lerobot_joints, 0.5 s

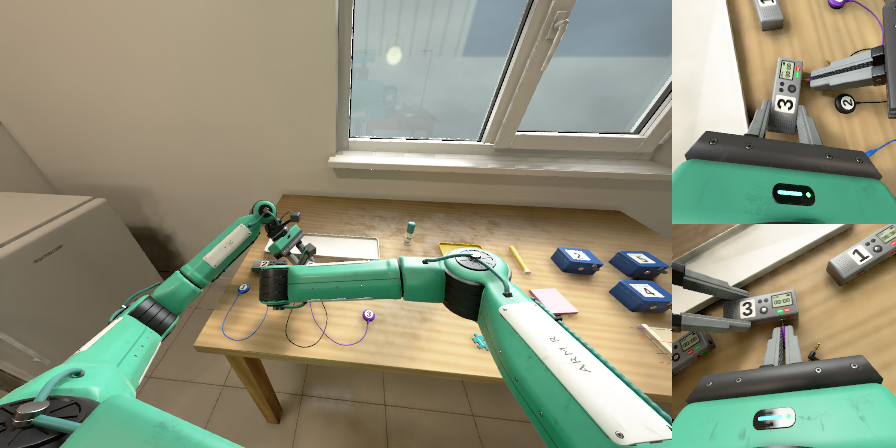R joints 81 -14 -102 86 -139 97 112, 539 208 17, 68 -11 -72, -16 -99 0, 5. L joints 39 42 -29 89 -86 95 -71, 596 258 20, -11 -67 -74, -98 17 -1, 37. Torso joints 522. Camera 139 27 548, 77 22 -59, 28 -96 0
{"right_j1.pos": 80.7, "right_j2.pos": -14.4, "right_j3.pos": -101.7, "right_j4.pos": 85.5, "right_j5.pos": -139.1, "right_j6.pos": 96.7, "right_j7.pos": 112.3, "right_grip.pos": 5, "left_j1.pos": 39.4, "left_j2.pos": 41.6, "left_j3.pos": -28.6, "left_j4.pos": 88.9, "left_j5.pos": -86.2, "left_j6.pos": 95.1, "left_j7.pos": -70.6, "left_grip.pos": 34, "t1.pos": 521.8}

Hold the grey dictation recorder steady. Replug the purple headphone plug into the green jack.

{"right_j1.pos": 81.0, "right_j2.pos": -13.8, "right_j3.pos": -101.6, "right_j4.pos": 83.8, "right_j5.pos": -139.3, "right_j6.pos": 95.0, "right_j7.pos": 110.8, "right_grip.pos": 0, "left_j1.pos": 39.6, "left_j2.pos": 41.7, "left_j3.pos": -29.0, "left_j4.pos": 88.8, "left_j5.pos": -85.7, "left_j6.pos": 96.3, "left_j7.pos": -71.6, "left_grip.pos": 24, "t1.pos": 521.8}
